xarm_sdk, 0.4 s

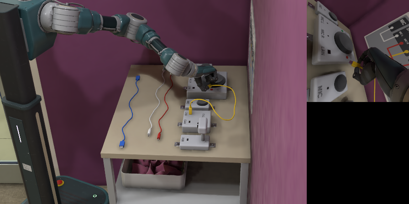R 338 -644 879, 15 -37 -92, 94 -24 25, 4, tips 18 33 107, 18 58 108, 6 45 63, -10 43 56, -22 42 51. Base. Camera -1329 -1370 1981, 72 44 -54, 48 -87 -6
arm.set_servo_cartesian([338.3, -644.0, 878.5, 164.9, 18.5, 71.0])
arm.set_gripper_position(35)
arm.move_thumb(18.4, 32.5, 107.1)
arm.move_index(18.2, 58.4, 108.5)
arm.move_middle(6.4, 44.7, 62.6)
arm.move_ring(-9.8, 42.8, 56.4)
arm.move_little(-21.9, 41.6, 51.2)
base.move(0.0, 0.0, 0.0)

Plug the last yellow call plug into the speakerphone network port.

arm.set_servo_cartesian([349.2, -599.1, 895.8, 165.2, 38.8, 83.2])
arm.set_gripper_position(0)
arm.move_thumb(20.5, 53.7, 93.7)
arm.move_index(23.7, 37.5, 93.4)
arm.move_middle(6.4, 44.4, 63.1)
arm.move_ring(-9.9, 43.0, 56.2)
arm.move_little(-21.6, 41.7, 51.2)
base.move(0.0, 0.1, 0.0)
